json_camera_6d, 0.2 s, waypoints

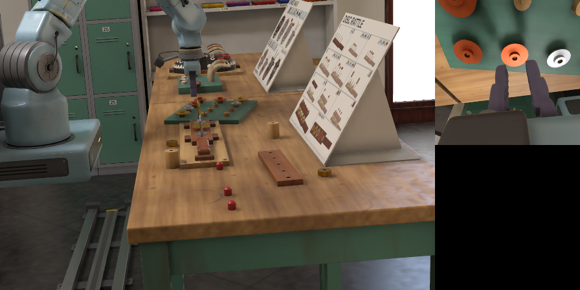R -67 -152 2030, 6 97 24, 6 24 -97, 21. Base. Camera 405, -6 -97 -25
{"arm": {"position": [-0.067, -0.152, 2.030], "rotation": [0.997, -0.070, 0.041, 0.057, 0.242, -0.969], "gripper": 0.021}, "base": [0.000, 0.000, 0.000]}

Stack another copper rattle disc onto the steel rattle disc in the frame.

{"arm": {"position": [-0.067, -0.145, 2.032], "rotation": [0.997, -0.071, 0.042, 0.058, 0.241, -0.969], "gripper": 0.021}, "base": [0.000, 0.000, 0.000]}
